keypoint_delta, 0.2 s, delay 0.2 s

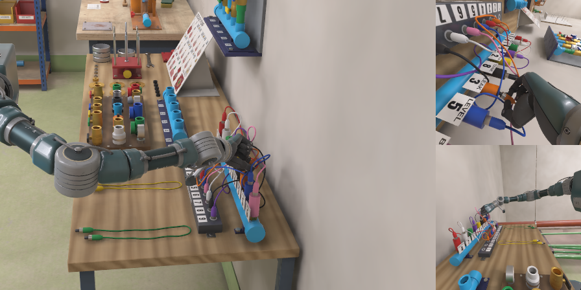R 139 755 1415, 85 50 15, -17 -2 99, 1, tips 18 35 106, 18 58 109, 6 45 63, -10 43 56, -22 42 51. Base. Camera 915, 2 44 90, 100 -5 0

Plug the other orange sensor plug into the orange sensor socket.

R491502500498500504500500495t504528479i507473477m500500500r500500500l501500500 B500500500
